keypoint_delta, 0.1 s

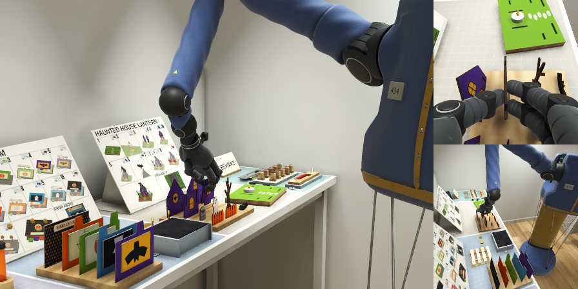R -35 464 2029, 24 79 56, 86 10 -51, 0, tips 0 -11 176, 15 9 177, -15 11 178. Base. Camera 551, 0 17 99, 100 0 0

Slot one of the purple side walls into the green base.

R513477509482506496483507498t500510495i500493497m500491496 B500500500
